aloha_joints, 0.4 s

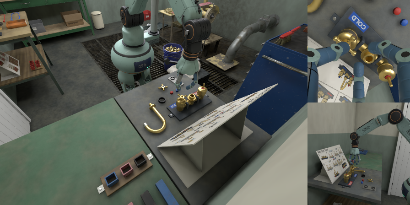R joints 5 36 85 -3 57 -106, 555 -61 151, -4 -5 -100, -22 97 -4, 33, tips 0 -25 146, 21 13 146, -21 12 146. Torso joints 318. Base. Camera 919 -479 600, -57 39 -72, 57 82 0
[0.086, 0.620, 1.489, -0.055, 0.991, -1.848, 0.23, 0.000, -0.025, 0.146, 0.021, 0.013, 0.146, -0.021, 0.012, 0.146, 0.318, 0.000, 0.000, 0.000]

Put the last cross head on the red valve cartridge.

[0.077, 0.425, 1.938, -0.028, 0.718, -1.595, 0.23, 0.000, -0.025, 0.146, 0.021, 0.012, 0.146, -0.021, 0.013, 0.146, 0.318, 0.000, 0.000, 0.000]
